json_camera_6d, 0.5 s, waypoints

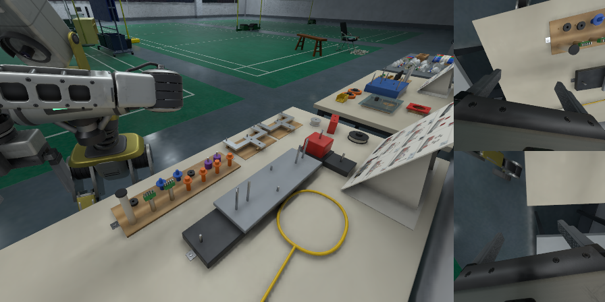R -646 83 386, -1 81 58, 81 35 -47, 110. L -376 79 400, -1 81 59, 95 -17 26, 110. Base. Camera 559, 1 -81 -58
{"right": {"position": [-0.646, 0.083, 0.386], "rotation": [0.589, -0.468, 0.659, 0.808, 0.349, -0.474], "gripper": 0.110}, "left": {"position": [-0.376, 0.079, 0.400], "rotation": [-0.315, -0.559, 0.767, 0.949, -0.174, 0.262], "gripper": 0.110}, "base": [0.000, 0.000, 0.000]}

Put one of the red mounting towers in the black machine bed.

{"right": {"position": [-0.646, 0.082, 0.386], "rotation": [0.589, -0.467, 0.660, 0.808, 0.348, -0.475], "gripper": 0.110}, "left": {"position": [-0.375, 0.079, 0.399], "rotation": [-0.314, -0.558, 0.768, 0.949, -0.174, 0.262], "gripper": 0.110}, "base": [0.000, 0.000, 0.121]}
